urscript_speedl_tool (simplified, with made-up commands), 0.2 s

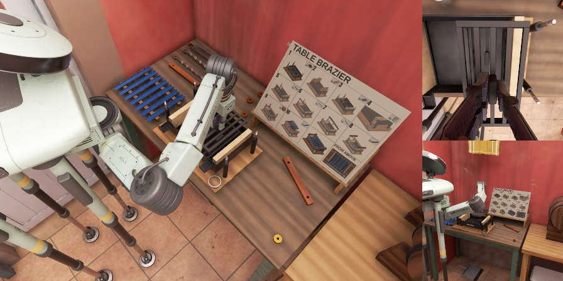R 27 816 589, 0 100 -1, 68 -1 -73, 12. Base. Camera 1022, 0 84 54, 100 0 0

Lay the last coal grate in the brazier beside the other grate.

speedl(in_tool([0.040, -0.237, 0.051, 0.00, 0.00, 0.00]), a=5)
rq_move(255)
set_base([0.000, 0.000, 0.00])
